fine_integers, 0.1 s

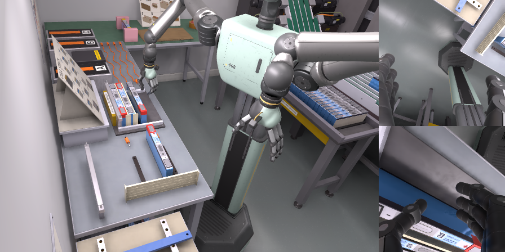R 108 -591 121, 8 2 -100, -24 97 0, 42, tips 0 -31 145, 23 29 147, 0 29 147, -23 29 147. L 422 246 467, 0 0 -100, 0 -100 0, 126, tips 0 76 145, 23 -74 147, 0 -74 147, -23 -74 147. Base. Camera 1116 483 1039, -64 -46 -62, -66 75 12
10757,-59145,12075,-3684,30362,190,4203,0,-3118,14524,2303,2863,14682,0,2854,14708,-2303,2863,14721,42219,24584,46652,-31400,2,36,12610,0,7573,14486,2303,-7408,14653,0,-7408,14653,-2303,-7408,14653,0,0,0

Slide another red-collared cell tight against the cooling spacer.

10966,-59321,10066,585,30341,26,4144,0,-3081,14512,2303,2926,14670,0,2818,14701,-2303,2825,14714,42260,24546,46693,-31397,7,30,12610,0,7575,14485,2303,-7409,14653,0,-7409,14653,-2303,-7409,14653,-3,2,-2
